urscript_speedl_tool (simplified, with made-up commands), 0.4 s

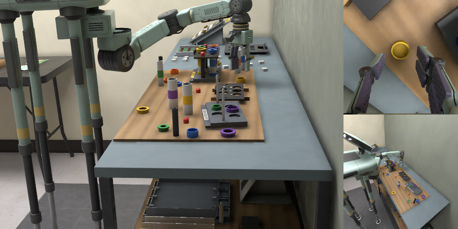R 263 422 1888, 0 100 0, -70 0 71, 53. Base. Camera 502, -1 31 95, 100 5 0

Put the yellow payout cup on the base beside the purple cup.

speedl(in_tool([-0.002, 0.001, 0.013, 0.00, 0.00, 0.00]), a=5)
rq_move(142)
set_base([0.000, 0.000, 0.000])
